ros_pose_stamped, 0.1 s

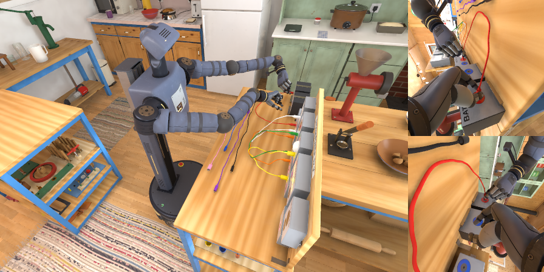R 625 281 921, 82 -9 -57, 11 99 0, 12, tips 16 28 124, 15 66 125, 7 44 74, -10 40 66, -22 39 59. L 675 459 919, 75 -21 -63, 27 96 0, 0, tips 20 -39 124, 16 -59 125, 6 -46 62, -10 -43 56, -22 -42 51. Base. Camera 522 -787 1691, -25 67 -70, 96 28 -7
right_pose: {position: {x: 0.6253, y: 0.2813, z: 0.9208}, orientation: {x: 0.049, y: 0.885, z: -0.026, w: 0.463}}
right_gripper: {position: 0.0123}
right_thumb: {thumb_x: 0.0155, thumb_y: 0.0277, thumb_z: 0.1242}
right_index: {index_x: 0.0148, index_y: 0.0661, index_z: 0.1250}
right_middle: {middle_x: 0.0065, middle_y: 0.0439, middle_z: 0.0739}
right_ring: {ring_x: -0.0096, ring_y: 0.0403, ring_z: 0.0656}
right_little: {little_x: -0.0216, little_y: 0.0387, little_z: 0.0591}
left_pose: {position: {x: 0.6755, y: 0.4585, z: 0.9195}, orientation: {x: 0.122, y: 0.895, z: -0.058, w: 0.425}}
left_gripper: {position: 0.0000}
left_thumb: {thumb_x: 0.0201, thumb_y: -0.0389, thumb_z: 0.1237}
left_index: {index_x: 0.0158, index_y: -0.0592, index_z: 0.1251}
left_middle: {middle_x: 0.0065, middle_y: -0.0455, middle_z: 0.0624}
left_ring: {ring_x: -0.0104, ring_y: -0.0430, ring_z: 0.0560}
left_little: {little_x: -0.0219, little_y: -0.0418, little_z: 0.0510}
base: {forward: 0.0000, left: 0.0000, turn_left: 0.000}

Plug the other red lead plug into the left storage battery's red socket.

right_pose: {position: {x: 0.6277, y: 0.2813, z: 0.9190}, orientation: {x: 0.049, y: 0.885, z: -0.026, w: 0.461}}
right_gripper: {position: 0.0120}
right_thumb: {thumb_x: 0.0160, thumb_y: 0.0282, thumb_z: 0.1238}
right_index: {index_x: 0.0151, index_y: 0.0652, index_z: 0.1252}
right_middle: {middle_x: 0.0065, middle_y: 0.0440, middle_z: 0.0742}
right_ring: {ring_x: -0.0096, ring_y: 0.0396, ring_z: 0.0651}
right_little: {little_x: -0.0213, little_y: 0.0388, little_z: 0.0590}
left_pose: {position: {x: 0.6842, y: 0.4581, z: 0.9198}, orientation: {x: 0.130, y: 0.902, z: -0.061, w: 0.408}}
left_gripper: {position: 0.0001}
left_thumb: {thumb_x: 0.0202, thumb_y: -0.0717, thumb_z: 0.1067}
left_index: {index_x: 0.0228, index_y: -0.0256, index_z: 0.1070}
left_middle: {middle_x: 0.0064, middle_y: -0.0455, middle_z: 0.0623}
left_ring: {ring_x: -0.0106, ring_y: -0.0433, ring_z: 0.0559}
left_little: {little_x: -0.0215, little_y: -0.0417, little_z: 0.0509}
